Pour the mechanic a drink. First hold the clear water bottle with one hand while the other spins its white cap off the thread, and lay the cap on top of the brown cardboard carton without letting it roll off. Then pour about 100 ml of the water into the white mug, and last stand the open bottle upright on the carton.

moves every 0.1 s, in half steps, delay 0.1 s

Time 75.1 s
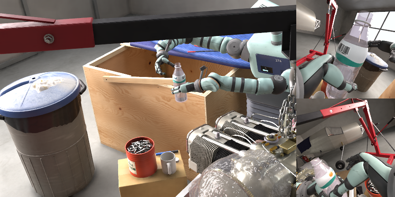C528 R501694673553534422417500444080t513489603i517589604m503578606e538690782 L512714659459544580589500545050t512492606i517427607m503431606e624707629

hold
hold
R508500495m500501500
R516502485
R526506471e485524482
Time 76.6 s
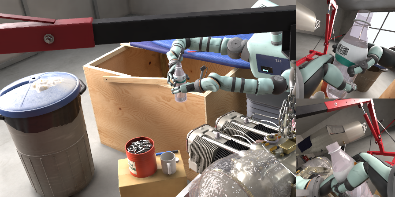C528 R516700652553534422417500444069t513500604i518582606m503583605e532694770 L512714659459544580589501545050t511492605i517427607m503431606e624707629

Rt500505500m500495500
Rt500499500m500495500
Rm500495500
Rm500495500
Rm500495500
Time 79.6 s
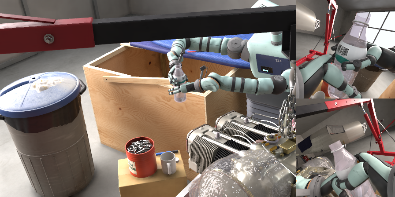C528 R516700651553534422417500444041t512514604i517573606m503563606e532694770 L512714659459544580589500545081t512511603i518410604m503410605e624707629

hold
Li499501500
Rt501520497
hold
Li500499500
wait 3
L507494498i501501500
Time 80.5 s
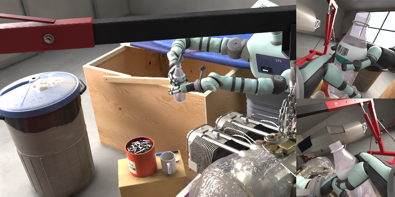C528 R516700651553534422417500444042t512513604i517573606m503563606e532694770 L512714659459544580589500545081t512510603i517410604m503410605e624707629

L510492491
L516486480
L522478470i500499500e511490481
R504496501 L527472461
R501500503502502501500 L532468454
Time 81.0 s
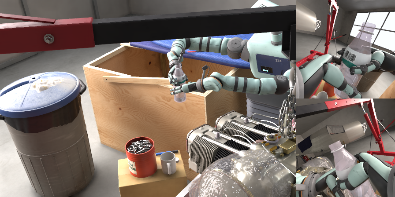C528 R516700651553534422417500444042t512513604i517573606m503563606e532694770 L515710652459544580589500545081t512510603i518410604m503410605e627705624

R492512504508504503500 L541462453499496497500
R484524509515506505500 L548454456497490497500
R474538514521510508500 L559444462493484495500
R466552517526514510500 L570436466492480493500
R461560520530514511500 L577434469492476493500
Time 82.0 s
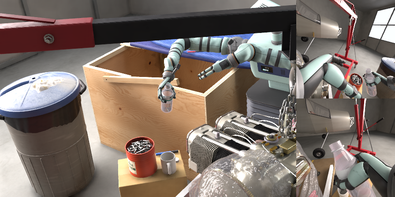C528 R498728659530570436407506464042t513513604i517573606m503563606e531694767 L547682633440557556568499573081t512510603i518411604m503410605e657676604

R473580505529514513500 L542462485494486493500
R481588499529514513500 L527476491495492496500
R487594495528514510500 L515486495499496497500
R493600491528514510500
R495600490528514510500e493544438
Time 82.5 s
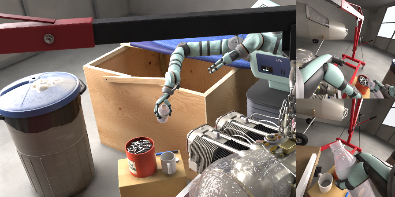C528 R490757659514589456402505479042t513513604i517573606m503563606e528705755 L554675629437561548561500580081t512510603i518411604m503410605e665668604

R495600492526514510500e496546435
R495598492526512511500e501552432
R497596490527512512500
R500584494526514510500
R502572494524512509500 L504498501
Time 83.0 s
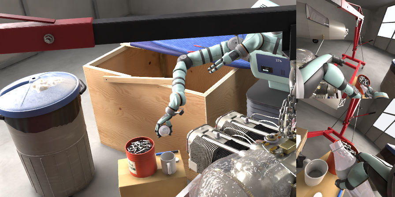C528 R487783658502597476400500490042t513513604i517573606m503563606e528715742 L554675629437562548561500580081t512510603i518411604m503410605e664668604

R503556497524512509500t500520497
R506544500524512509500
R508534501522510510500
R508526501518508509500
R506516500513506505500
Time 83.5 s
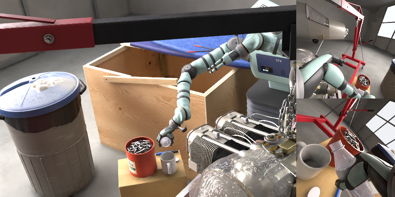C528 R487798658493600498400493501042t513513604i517573606m503563606e533726726 L554675629437562548561500580081t512511603i518411604m503410605e664668604

R504508499508504503500
R504502501
R504496501502500501500
R504494501
hold
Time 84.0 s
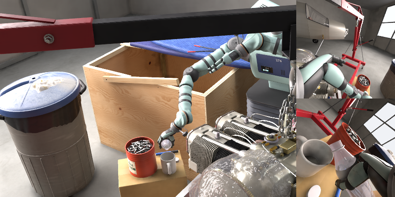C528 R488800658492600502400492502042t513513604i517573606m503563606e534727724 L554675629437562548561500579081t512510603i518411604m503410605e664668604

hold
hold
L502498501
R501492503
L502498501
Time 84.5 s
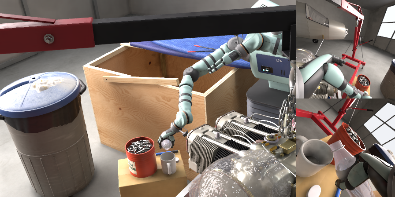C528 R488800658492600502400492502042t513513604i517573606m503563606e534727724 L554675629438562548561500579081t512510603i518411604m503410605e664668604

hold
hold
R501492503508500501500
R503490503515500501500
R503488503519500501500
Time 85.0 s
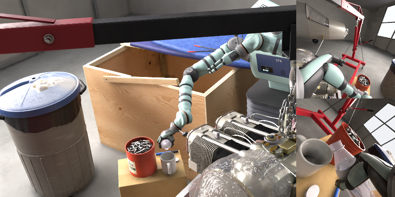C528 R487799659491599505400491502042t513513604i517573606m503563606e534727723 L554675629438562548561500579081t512510603i518411604m503410605e664668604

R502490505523500500500
R503490503523500500500t502526494i500487499
R504490501523500500500
R504488501522500499500
R504486501519500501500t502527494i500488499m501482496
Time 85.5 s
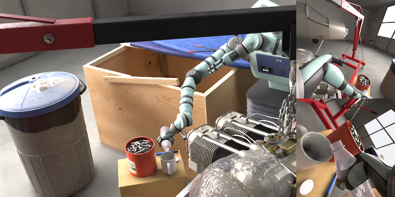C528 R487798660492596525400492500039t513514603i517568606m503563606e537728716 L554675629437562548561500580081t512510603i518411604m503410605e664668604

R504484501515500501500
R504486501511500500500
R504490501508500501500t502528493i500489499m500481494
R503490503506500502500
hold
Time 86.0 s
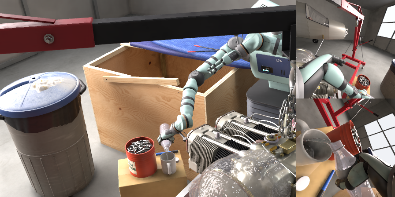C528 R487796660492593536400491499036t513514603i517566605m504561607e540728710 L554675629437562548561500580081t512510603i518411604m503410605e664668604

hold
hold
hold
hold
hold
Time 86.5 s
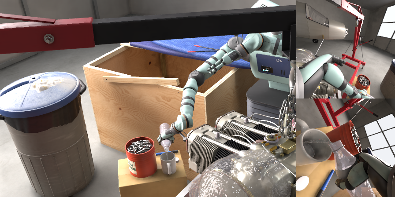C528 R487796660491593536400491499036t513515603i517566605m504561607e540728710 L554675629437562548561500579081t512510603i518411604m503410605e664668604

hold
hold
hold
hold
hold
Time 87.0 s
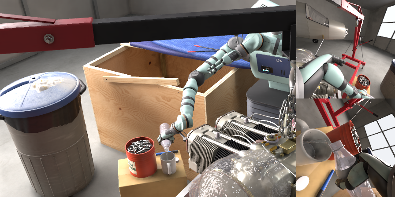C528 R487796660491593536400491499036t513515603i517566605m504561607e540728710 L554675629437562548561500579081t512511603i518411604m503410605e664668604

hold
hold
hold
hold
hold
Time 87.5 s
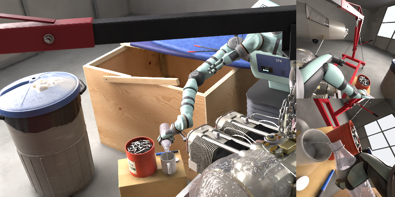C528 R487796660491593536400491499036t513515603i517566605m504561607e540728710 L554675629437562548561500579081t512510603i518411604m503410605e664668604

hold
hold
hold
hold
hold
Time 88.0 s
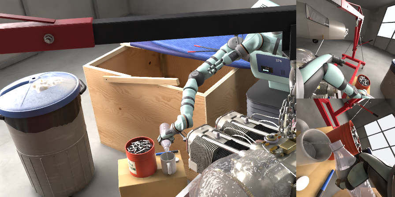C528 R487796660491593536400491499036t513515603i517566605m504561607e540728710 L554675629437562548561500579081t512510603i518411604m503410605e664668604

hold
hold
hold
R502496501498500499500
R504500501494500500500
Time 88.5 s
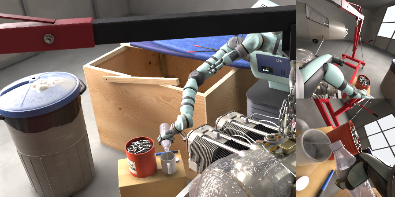C528 R487796660492593536400491499036t513515603i517566605m504561607e540728710 L554675629437562548561500579081t512510603i518411604m503410605e664668604

R503502503489500500500
R503504503485500501500e491496512
R503504503485500501500
R503500503489500500500
R504498501494500500500
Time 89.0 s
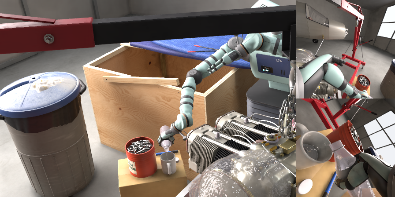C528 R487798660491597525400491500036t513515603i517566605m504561607e537727715 L554675629437562548561500579081t512510603i518411604m503410605e664668604

R502496501496500499500
hold
hold
hold
hold
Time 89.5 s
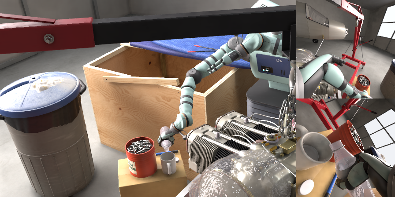C528 R487799660492597523400492500036t513515603i517566605m504561607e537727716 L554675629437562548561500579081t512510603i518411604m503410605e664668604

hold
hold
hold
hold
hold
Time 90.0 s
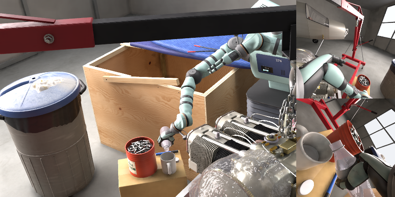C528 R487798660492597523400492500036t513515603i517566605m504561607e537727716 L554675629437562548561500579081t512510603i518411604m503410605e664668604

hold
hold
hold
hold
hold
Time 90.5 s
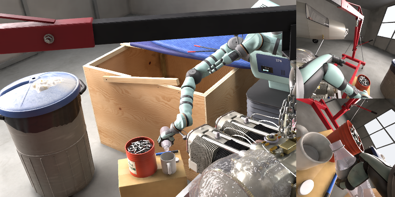C528 R487798660492597523400492500036t513515603i517566605m504561607e537727716 L554675629437562548561500579081t512510603i518411604m503410605e664668604

hold
hold
R504492501506500500500
R504488501513500500500
R504486501515500501500
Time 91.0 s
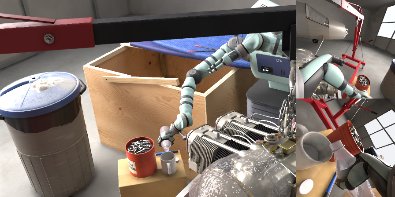C528 R487798660492596527400492500036t513515603i517566605m504561607e538727714 L554675629437562548561500580081t512510603i518411604m503410605e664668604

R504486501516500502500
R504484501515500501500
R504486501513500500500
R504488501511500500500
R504492501506500500500
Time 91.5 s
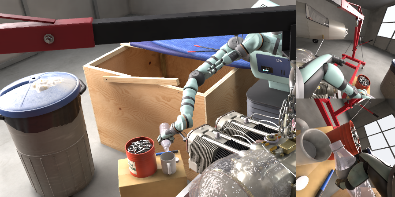C528 R487795660492592539400492499036t513515603i517566605m504561607e541727708 L554675629437562548561500579081t512510603i518411604m503410605e664668604

hold
hold
hold
hold
hold
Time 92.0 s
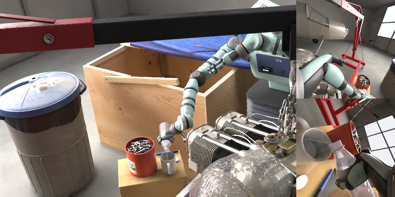C528 R487795660492591540400491499036t513515603i517566605m504561607e541727708 L554675629437562548561500579081t512510603i518411604m503410605e664668604

hold
hold
hold
hold
hold
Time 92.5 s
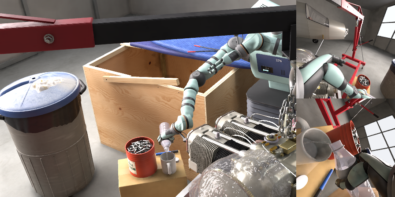C528 R487795660492591540400491499036t513515603i517566605m504561607e541727708 L554675629437562548561500579081t512511603i518411604m503410605e664668604

hold
hold
hold
hold
hold
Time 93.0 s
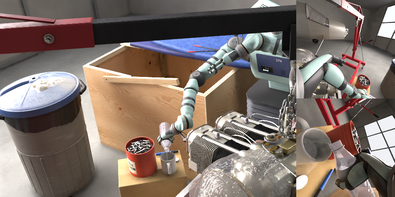C528 R487795660492591540400491499036t513515603i517566605m504561607e541727708 L554675629437562548561500579081t512510603i518411604m503410605e664668604

hold
R503496503496500501500
R503498503492500499500
R503502503487500500500
R503506503483500500500
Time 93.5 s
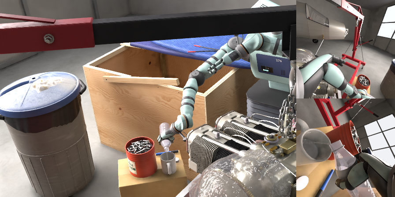C528 R487796660492593536400491499036t513515603i517566605m504561607e540727709 L554675629437562548561500579081t512510603i518411604m503410605e664668604

R503506503478500501500
R504506501477500500500
R504504501481500499500
R502498501485500501500
hold
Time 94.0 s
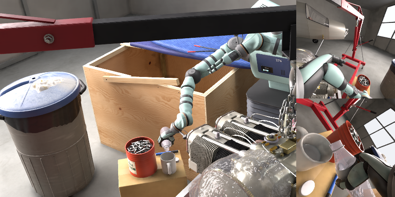C528 R488799660491598517400491501036t513515603i517566605m504561607e536727718 L554675629437562548561500579081t512510603i518411604m503410605e664668604

R504494501498500499500
R504496501
hold
hold
hold
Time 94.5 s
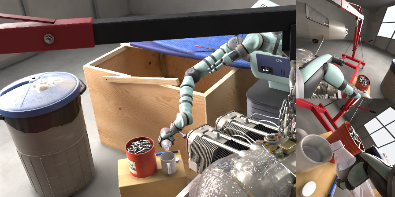C528 R488799660492598516400491501036t513515603i517566605m504561607e536727719 L554675629437562548561500579081t512510603i518411604m503410605e664668604

hold
hold
hold
hold
hold
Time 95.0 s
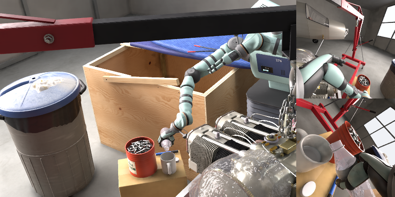C528 R488799660492598516400491501036t513515603i517566605m504561607e536727719 L554675629437562548561500579081t512510603i518411604m503410605e664668604

hold
hold
hold
hold
hold
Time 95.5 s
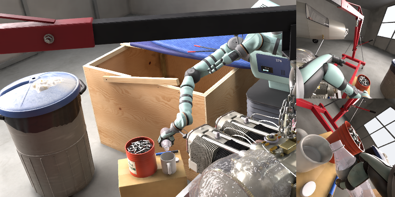C528 R488799660492598516400491501036t513515603i517566605m504561607e536727719 L554675629437562548561500579081t512510603i518411604m503410605e664668604

hold
hold
hold
Re510528502
Re516552508
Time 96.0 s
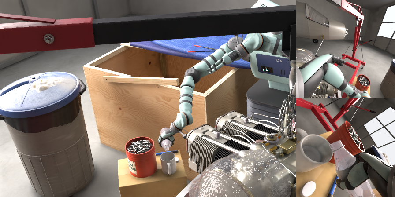C528 R488799659492598516400491501036t513515603i517566605m504561607e536729720 L554675629437562548561500579081t512510603i518411604m503410605e664668604

R501496503e523560508
Re526560503
Re531556496
R504496501e537552492
Re539548487
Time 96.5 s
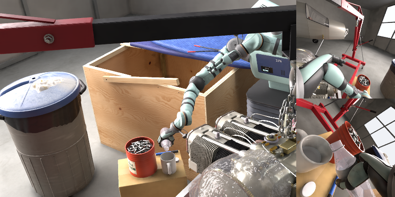C528 R487799659492598516400492501036t513515603i517566605m504561607e543744722 L554675629437562548561500579081t512510603i518411604m503410605e664668604

Re541544481
Re542540477
Re544532473
Re545526470
R503494499e545520465
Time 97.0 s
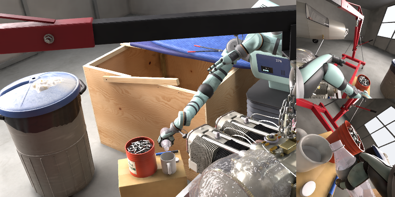C528 R487799660492598516400492501036t513515603i517566605m504561607e555755717 L554675629437562548561500579081t512510603i518411604m503410605e664668604

Re543516463
Re542508462
Re528502470
R503492497
hold
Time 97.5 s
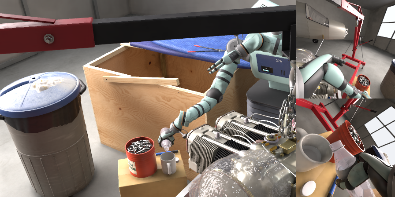C528 R488799660492598516400492501036t513515603i517566605m504561607e564759710 L554675629437562548561500579081t512510603i518411604m503410605e664668604

L501496503
R502494501
hold
R503490503497502501500
R503486503490502503500
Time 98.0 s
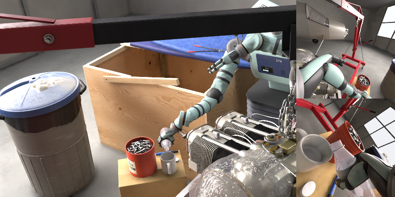C528 R487798660491598515400491502036t513515603i517566605m504561607e564759710 L554675629437562548561500579081t512510603i518411604m503410605e664668604

R502480505483504505500
R501474509478508507500
R501472509474510507500
R499472508471510509500e506514525
R497474508469510510500e497514533
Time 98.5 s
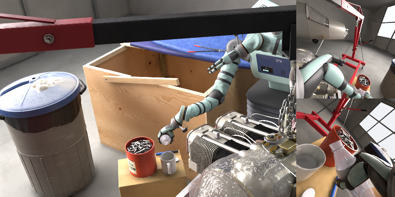C528 R487793661486599494402486511036t513515603i517566605m504561607e567764716 L554675629437561548561500579081t512511603i518411604m503410605e664668604

R498480506469510510500e493512536
R497486503467510509500e494512534
R495488502467512509500e500512528
R495490502467512509500
R496488501467510509500
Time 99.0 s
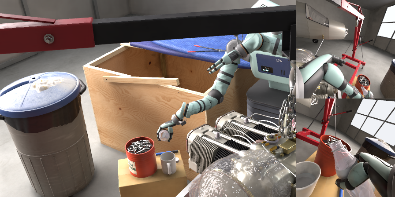C528 R485789660475591466405484526036t513515603i517566605m504561607e567769725 L554675629438562548561500579081t512511603i518411604m503410605e664668604

R496488501467510509500
R496490501466512511500
R496490501466512511500
R496490501467510509500
R496490501469510510500
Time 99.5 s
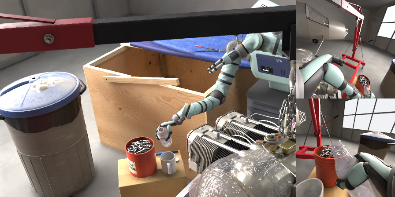C528 R483787659463573442410487541036t513515603i517566605m504561607e572772728 L554675629437562548561500579081t512510603i518411604m503410605e664668604

R498492499469510510500e502504513
R498496499467512509500e498502518
R497500497467512509500
R499508496469510510500e506504502
R501510496471510511500e501502503
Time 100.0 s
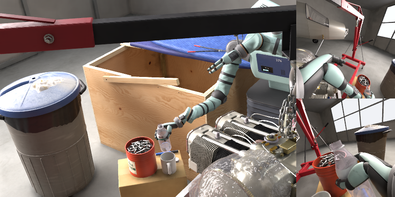C528 R481786658452551429415493552036t513515603i517566605m504561607e573773731 L554675629437562548561500579081t512510603i518411604m503410605e664668604

R501508496473510509500e505500493
R502506494476508506500
R503504497483504505500
R503502499490502503500
hold
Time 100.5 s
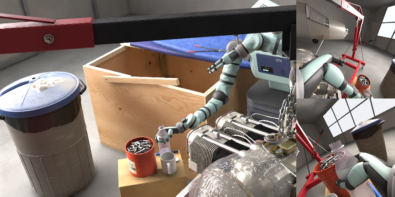C528 R481789657444532424419499559036t513515603i517566605m504561607e575774730 L554675629437562548561500579081t512510603i518411604m503410605e664668604

hold
hold
hold
R502500501
R502506501
